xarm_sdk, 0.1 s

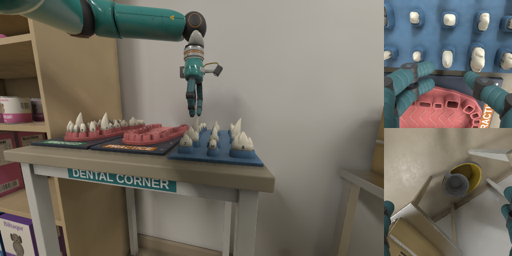R 433 -72 196, 0 0 -100, 0 100 0, 126, tips 0 -75 146, 12 74 147, -12 74 147. L 443 349 81, 0 -1 -100, -83 -56 0, 34, tips 0 28 145, 12 -24 146, -12 -24 146. Base. Head 46 8. Camera 159 66 87, 69 71 -14, 72 -70 0
right.set_servo_cartesian([433.5, -71.7, 196.3, 180.0, 0.0, -180.0])
right.set_gripper_position(850)
right.move_thumb(0.0, -74.9, 145.6)
right.move_index(11.5, 73.6, 146.7)
right.move_middle(-11.5, 73.6, 146.7)
left.set_servo_cartesian([442.8, 349.3, 81.5, 179.9, -0.4, -55.9])
left.set_gripper_position(230)
left.move_thumb(0.0, 27.6, 145.3)
left.move_index(11.5, -23.6, 146.1)
left.move_middle(-11.5, -23.6, 146.1)
base.move(0.0, 0.0, 0.0)
head.move(45.8, 8.3)

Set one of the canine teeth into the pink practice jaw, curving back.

left.set_servo_cartesian([442.7, 349.3, 81.7, 179.8, -0.3, -55.9])
left.set_gripper_position(194)
left.move_thumb(0.0, 26.6, 145.2)
left.move_index(11.5, -25.6, 146.1)
left.move_middle(-11.5, -25.6, 146.1)
base.move(0.0, 0.1, 0.0)
